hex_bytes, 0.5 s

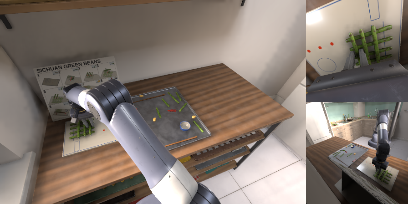R -341 639 485, 0 100 0, -95 0 -32, 17. Base. Camera 674, 0 70 72, 100 0 0

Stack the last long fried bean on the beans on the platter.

81373268280E846800D14800800800
